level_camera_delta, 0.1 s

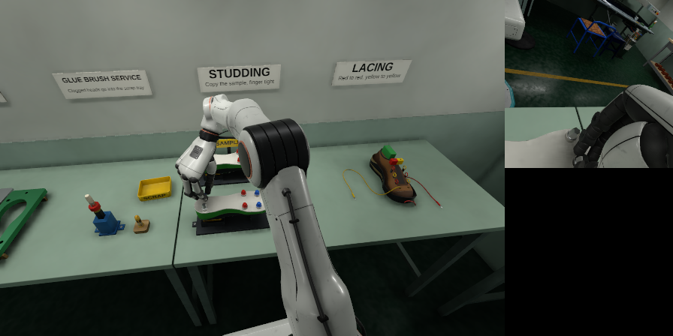R -168 612 552, 0 100 0, -57 0 -82, 5, tips 21 52 177, 34 77 178, 9 78 178, -14 58 86, -30 57 78. Base. Camera 761, 0 67 75, 100 0 0

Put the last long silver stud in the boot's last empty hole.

R500501500500517500495t500510497i499495499m500496498r500501498l500500499 B500500500
